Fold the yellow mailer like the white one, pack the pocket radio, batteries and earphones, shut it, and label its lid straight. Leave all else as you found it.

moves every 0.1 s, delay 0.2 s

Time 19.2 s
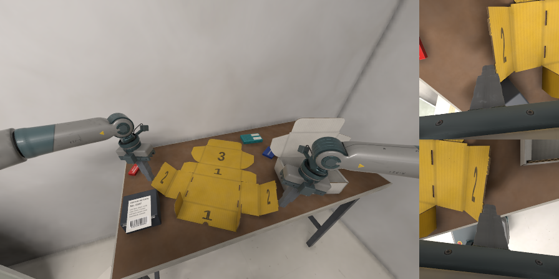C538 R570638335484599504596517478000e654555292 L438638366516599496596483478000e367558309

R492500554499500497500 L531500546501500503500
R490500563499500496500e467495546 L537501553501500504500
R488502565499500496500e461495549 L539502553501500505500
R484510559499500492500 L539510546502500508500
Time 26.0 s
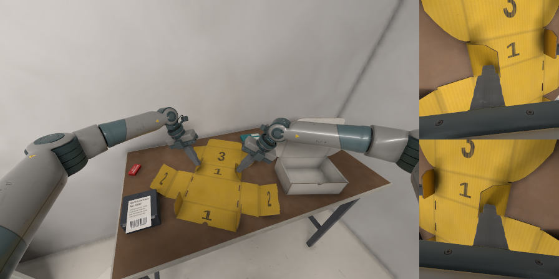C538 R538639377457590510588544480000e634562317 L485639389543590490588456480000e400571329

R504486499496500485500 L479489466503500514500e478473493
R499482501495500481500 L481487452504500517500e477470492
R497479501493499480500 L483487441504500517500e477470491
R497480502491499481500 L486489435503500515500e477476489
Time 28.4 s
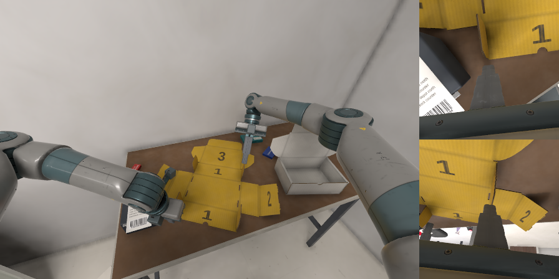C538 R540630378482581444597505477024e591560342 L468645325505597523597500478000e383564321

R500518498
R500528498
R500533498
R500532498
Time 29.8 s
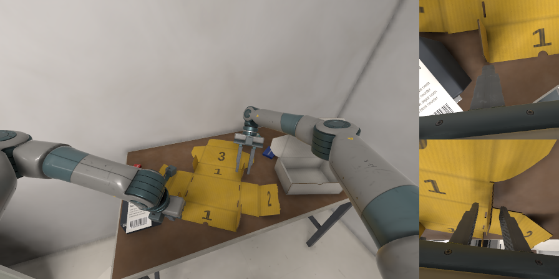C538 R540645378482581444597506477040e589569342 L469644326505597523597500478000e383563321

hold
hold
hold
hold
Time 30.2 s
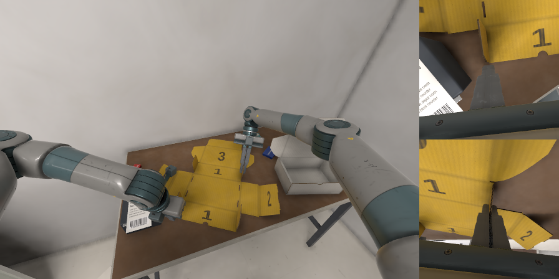C538 R540645378482581444597506477002e589569342 L469644326505597523597500478000e383563321

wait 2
R499499499 L500500500
L500500501
L501499503
L501496504499500500500
L502492506498500500500
R500499499500499500500 L502488508497500500500
R500499499500498500500 L503485510495500501500
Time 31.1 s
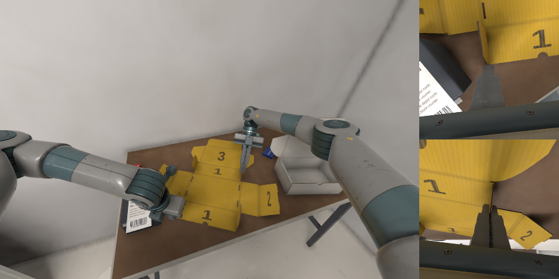C538 R539645378482581444597505477002e589569342 L469644328505597523597500478000e383562321

L503484512494500501500
R501499498500497500500 L504483515494500501500
L505484517494500501500
L506484519494501501500
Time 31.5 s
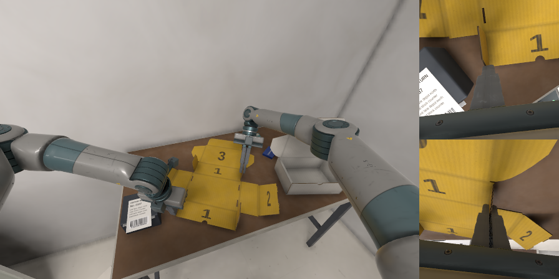C538 R539645379483581444597505477002e588569342 L470640331504598517597500478000e384557322

L506486520494501501500
R499499496499496500500 L506488521494500501500
L506490521494500501500
L506492521494500501500e513492507
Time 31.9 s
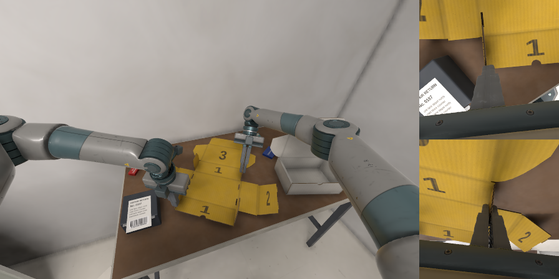C538 R540645379482581445597505477004e589569342 L471635337502600509597500477000e387553323

L506494522494500501500
L506497522495500501500
L505499521495500501500
L505501520495500501500
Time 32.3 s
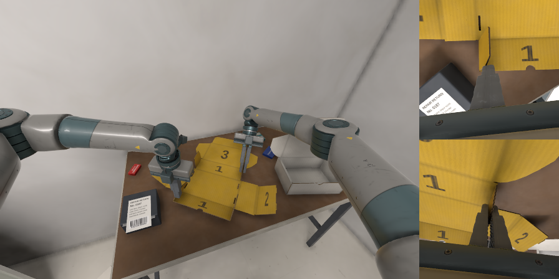C538 R540645379483581444597505477005e588569342 L473632344500600501597500477000e391550326

L504503519494500501500
L504505517495500501500
L502506512
hold
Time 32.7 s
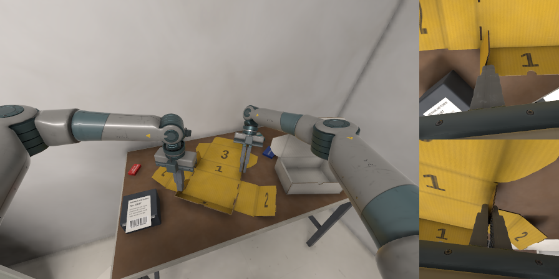C538 R540644379483581444597505477005e588569342 L474632349499600495597499477000e395551328

hold
hold
hold
L498495500499500501500
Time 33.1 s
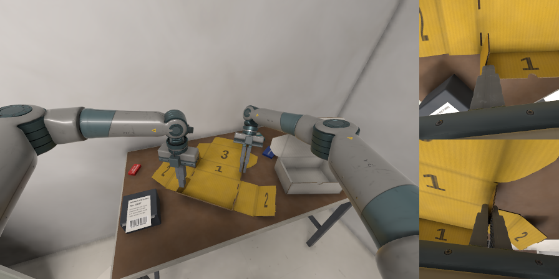C538 R539645379483581444597505477005e588569342 L475632352499600493597499477000e396551329

L498484499
L498474500
L499469499
R500499497500498500500 L499476498
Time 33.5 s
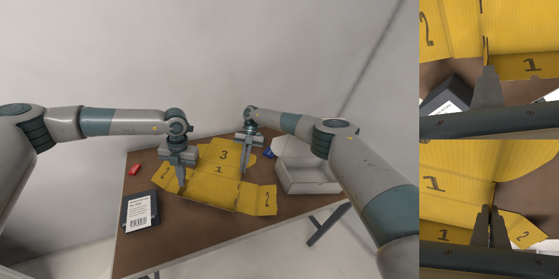C538 R539644378484581443598505479002e588569342 L475628352498600492597500477000e397549328

hold
hold
L500499499
hold
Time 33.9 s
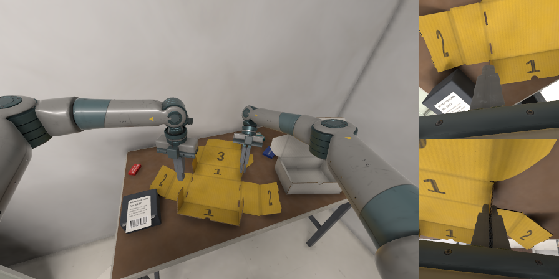C538 R539645378484581443598505481002e587569342 L475622352498600492597500477000e396546328

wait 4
L500500498
hold
hold
hold
L498500489503500499500
L496501477507499498500
L494502461511499497500
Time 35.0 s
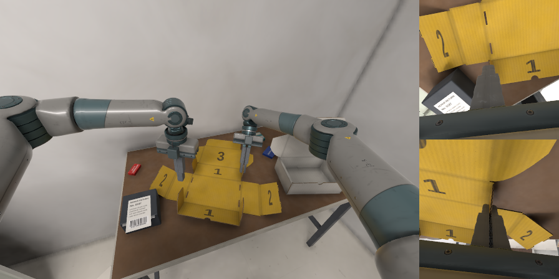C538 R539645378484581443598505481002e587569342 L475623351498600493597500477000e396546328

L492503450514498497500e473497486
L492506445515498497500e475498487
L492510446514498497500
L495520459511499497500
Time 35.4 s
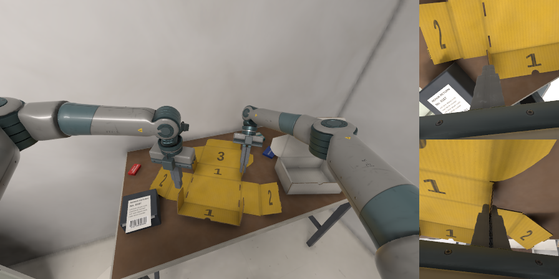C538 R540645378484581443598505481002e587569342 L473624340501600505598500479000e388545324

L497529475
L499533488
L499531496
L500522501
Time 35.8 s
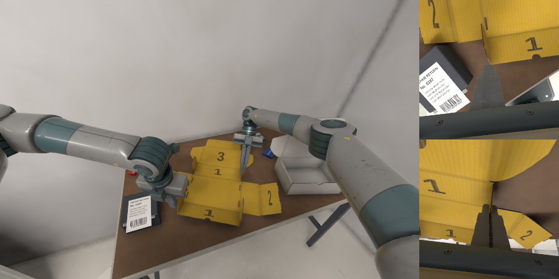C538 R539645378484581443598505481002e587569342 L471631328504599517598500480000e386551323

L501513506
L502506507
L502502507
L502499506499500500500
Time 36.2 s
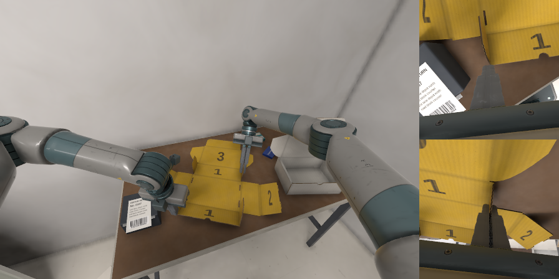C538 R539645378485581443598505481002e587569342 L471638328504599516598500480000e386556323

L502495507498500500500
L503491511496500501500
L504488515495500501500
L504487518494500502500
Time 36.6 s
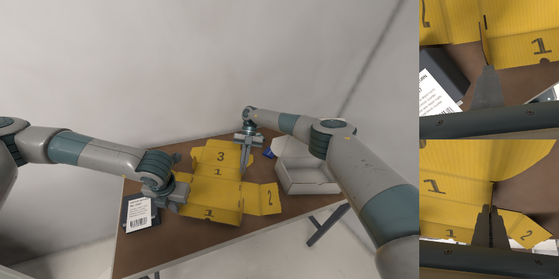C538 R539645378484581443598505480002e587569342 L472638331504599515598499480000e387555323

L504488520494499501500
L504490520494500501500
L504492520494500501500e509493505
L504495520494500501500
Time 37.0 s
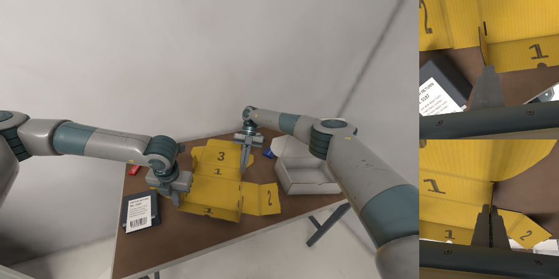C538 R539645378484581443598505480002e587569342 L473634337502600508598500480000e389552325

L505497520494500501500
L504500520494500501500
L504502519494500501500
L504504518494500501500
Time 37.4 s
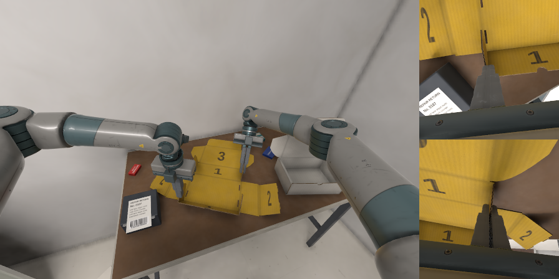C538 R539645378484581444598505479002e587569342 L475633344500600500598500480000e393551327

L503505516494500501500
L502505511
hold
hold
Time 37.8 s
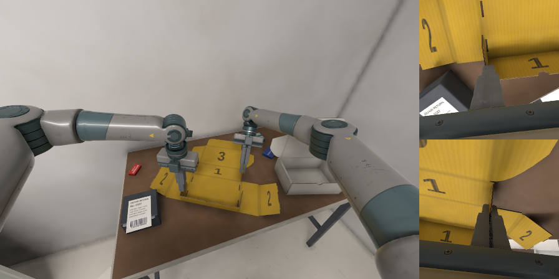C538 R539645378484581443598505479002e587569342 L476633350499600493598500480000e397552329

L499503498
hold
hold
R500498497503499499500 L500505502499501501500
R499497496507499498500 L501506505
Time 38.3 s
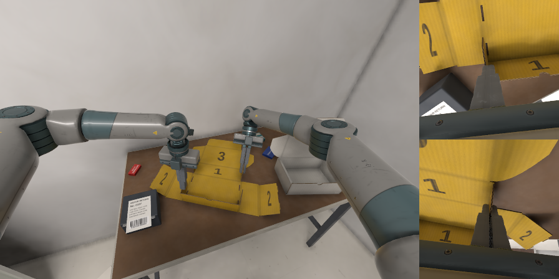C538 R539645378484581443598505479002e587569342 L476633350499600493598499480000e397552329

R499496495512500497500 L501507508498502501500
R499495493516500497500 L501507508498502501500
R499494492520501496500
R498494492522501496500 L500505502499501500500
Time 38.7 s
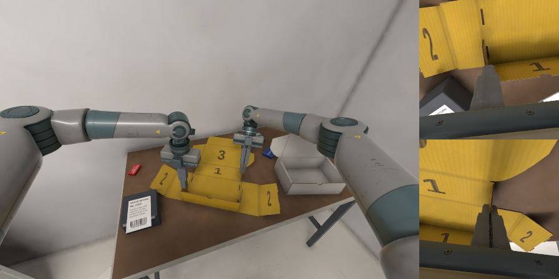C538 R539644377486587453598504479002e595565340 L477634353498600491598500479000e399553330

R498494491524500495500e532475488
R497494491524500495500 L499503498
R497495491524499495500
R497496491524499495500
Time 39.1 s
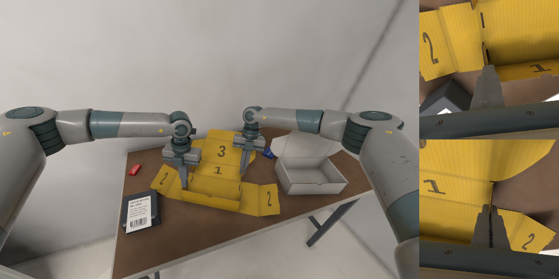C538 R539643375492598480598504479002e607558336 L477635354498600490597500478000e400553330

R497496491524499495500
R497497490524499495500
R497497490524499495500
R497498490524499495500
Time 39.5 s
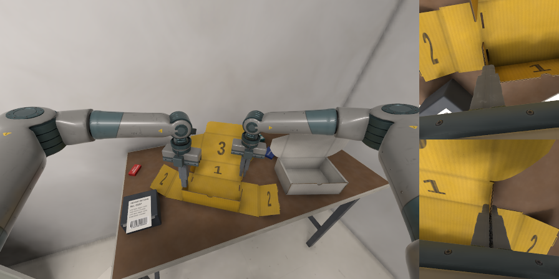C538 R538642372497600503598504480002e613552333 L477635354498600490597500478000e400553330

R498499490524499495500
R498500490524499495500
R498500490524499494500e492506505
R497501491524499494500e486511508
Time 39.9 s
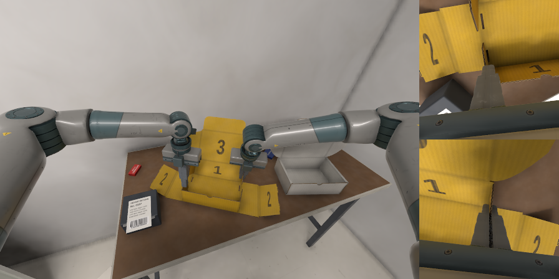C538 R538642369503595530598503481002e615552332 L477635354498600491597500478000e400553330

R497502491524499494500e482515510 Le499505500
R497502492524500494500
R497503492524500495500
R497503492522500495500
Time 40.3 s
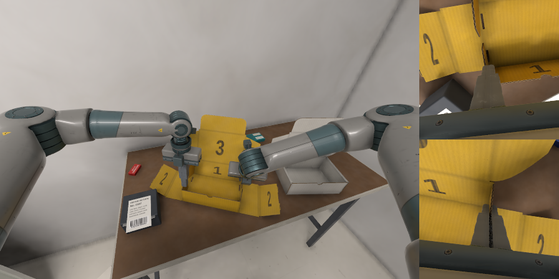C538 R537643366509582557598501482002e610556335 L477635354498600491597500478000e400553330

R497503493520499496500
R498503494517499496500
R498502495515500496500
R498502496513500497500
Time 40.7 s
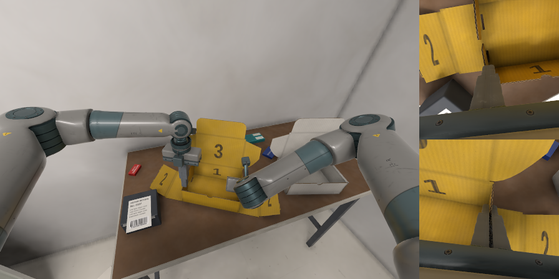C538 R536644364512567573598501483002e603564338 L477635354498600491597500478000e400553330

R499501496509500498500
L499501497
L499491497
L496481499
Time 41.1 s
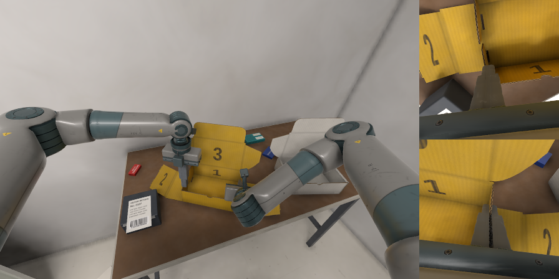C538 R536644364514560579598500483002e599569339 L477635354498600490597500478000e400553330

L483477506500500496500
L467480515500499491500e461495481
L451491522500499486500
L443498527500499484500
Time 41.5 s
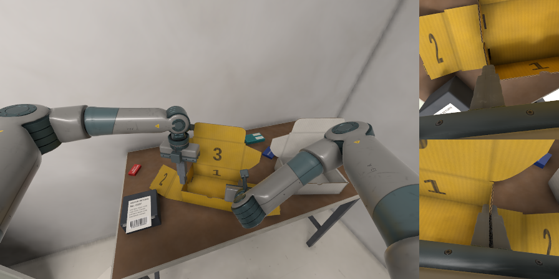C538 R536644364514560579599500483002e598569339 L471629357503599490597495478000e394551328

R499501500502500499500 L439504528500499483500
L438506529501499483500
L438506529501499483500
L440507529501499484500
